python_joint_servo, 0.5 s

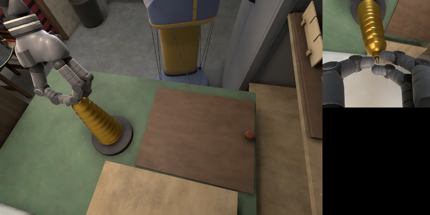R joints 141 55 -121 109 -70 13 58, 795 -366 1246, 44 12 -89, 4 99 16, 1, tips 0 -15 159, 15 15 161, -15 1 157. Torso joints 653. Base. Camera 1039 -103 1624, -47 -7 -88, 5 99 -10
arm.servo_j([2.452, 0.966, -2.106, 1.905, -1.221, 0.232, 1.020])
arm.gripper.move(0.001)
arm.move_thumb(0.000, -0.015, 0.159)
arm.move_index(0.015, 0.015, 0.161)
arm.move_middle(-0.015, 0.001, 0.157)
torso.move(0.653)
base.move(0.000, 0.000, 0.000)

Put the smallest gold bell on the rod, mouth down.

arm.servo_j([2.452, 0.967, -2.106, 1.905, -1.221, 0.231, 1.020])
arm.gripper.move(0.023)
arm.move_thumb(0.000, -0.026, 0.159)
arm.move_index(0.015, 0.028, 0.161)
arm.move_middle(-0.015, 0.021, 0.159)
